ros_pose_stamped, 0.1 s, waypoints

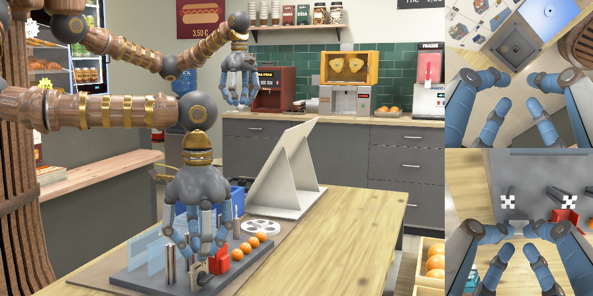R 703 -530 110, 0 0 -100, 91 41 0, 26, tips 0 -23 179, 22 0 178, 0 23 179, -23 0 179. L 691 324 342, 0 0 -100, -24 -97 0, 40, tips 0 30 179, 30 0 179, 0 -30 179, -30 0 179. Base. Camera 890 -1460 493, -14 97 -18, 99 14 -1
right_pose: {position: {x: 0.7033, y: -0.5299, z: 0.1096}, orientation: {x: -0.543, y: -0.840, z: -0.001, w: 0.002}}
right_gripper: {position: 0.0261}
right_thumb: {thumb_x: 0.0000, thumb_y: -0.0229, thumb_z: 0.1787}
right_index: {index_x: 0.0220, index_y: -0.0001, index_z: 0.1785}
right_middle: {middle_x: -0.0003, middle_y: 0.0228, middle_z: 0.1789}
right_ring: {ring_x: -0.0226, ring_y: -0.0003, ring_z: 0.1787}
left_pose: {position: {x: 0.6914, y: 0.3238, z: 0.3420}, orientation: {x: 0.992, y: -0.123, z: 0.000, w: 0.001}}
left_gripper: {position: 0.0403}
left_thumb: {thumb_x: 0.0000, thumb_y: 0.0300, thumb_z: 0.1790}
left_index: {index_x: 0.0299, index_y: 0.0000, index_z: 0.1787}
left_middle: {middle_x: 0.0000, middle_y: -0.0299, middle_z: 0.1787}
left_ring: {ring_x: -0.0299, ring_y: 0.0000, ring_z: 0.1787}
base: {forward: 0.0000, left: 0.0000, turn_left: 0.000}

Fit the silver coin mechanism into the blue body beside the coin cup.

right_pose: {position: {x: 0.7033, y: -0.5299, z: 0.1016}, orientation: {x: -0.542, y: -0.840, z: -0.001, w: 0.002}}
right_gripper: {position: 0.0267}
right_thumb: {thumb_x: 0.0000, thumb_y: -0.0231, thumb_z: 0.1790}
right_index: {index_x: 0.0229, index_y: -0.0001, index_z: 0.1789}
right_middle: {middle_x: -0.0003, middle_y: 0.0232, middle_z: 0.1791}
right_ring: {ring_x: -0.0231, ring_y: -0.0003, ring_z: 0.1790}
left_pose: {position: {x: 0.6914, y: 0.3242, z: 0.3419}, orientation: {x: 0.992, y: -0.123, z: 0.000, w: 0.002}}
left_gripper: {position: 0.0406}
left_thumb: {thumb_x: 0.0000, thumb_y: 0.0300, thumb_z: 0.1792}
left_index: {index_x: 0.0303, index_y: 0.0000, index_z: 0.1788}
left_middle: {middle_x: 0.0000, middle_y: -0.0303, middle_z: 0.1789}
left_ring: {ring_x: -0.0303, ring_y: 0.0000, ring_z: 0.1788}
base: {forward: -0.0001, left: -0.0002, turn_left: 0.000}
